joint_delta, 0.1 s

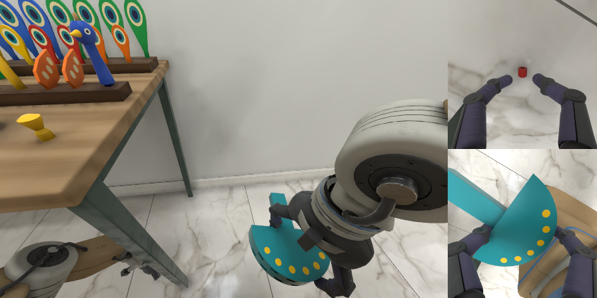R joints 169 20 -102 141 -52 35 14, 295 -146 557, 0 0 -100, -91 -42 0, 80, tips 0 -49 146, 0 48 146. L joints 76 13 -123 43 -34 -2 -22, 420 266 40, 0 0 -100, 90 44 0, 29, tips 0 23 146, 0 -22 147. Torso joints 5. Base. Head -7 41. Camera 233 -10 867, 75 -9 -66, -12 -99 0

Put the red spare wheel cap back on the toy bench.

R502501501500500501500485t500536493i500444481 L492491497478505510471501i500500500 B500500500 E500500
